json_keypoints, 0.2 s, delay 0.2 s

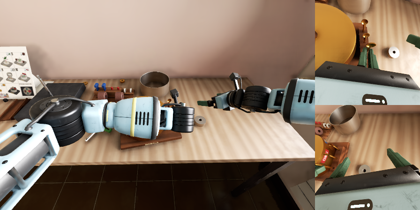R 640 -248 136, 70 35 -62, 44 -90 -1, 110. L 564 -79 109, 70 -4 -71, -6 -100 0, 6. Base. Head 0 44. Camera 166 0 555, 72 0 -69, 0 -100 0
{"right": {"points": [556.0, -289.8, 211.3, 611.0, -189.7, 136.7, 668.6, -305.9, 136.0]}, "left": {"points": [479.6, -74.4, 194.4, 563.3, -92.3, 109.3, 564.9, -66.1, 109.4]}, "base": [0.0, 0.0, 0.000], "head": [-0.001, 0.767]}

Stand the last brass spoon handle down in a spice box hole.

{"right": {"points": [556.0, -289.7, 211.2, 610.9, -189.7, 136.6, 668.5, -305.9, 135.9]}, "left": {"points": [480.5, -74.4, 188.4, 564.5, -89.3, 103.3, 565.7, -69.1, 103.4]}, "base": [-0.1, -0.1, 0.000], "head": [0.000, 0.767]}
